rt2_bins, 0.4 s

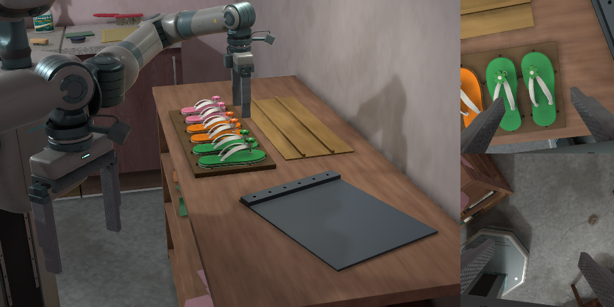R 474 -291 250, 0 0 -100, 0 -100 0, 128. L 271 587 178, 0 0 -100, 67 -74 0, 100. Base. Camera 1112 -925 753, -47 80 -38, 87 49 -3

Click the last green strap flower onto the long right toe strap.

1 128 128 128 128 128 128 0 128 128 128 128 128 128 56 128 128 128
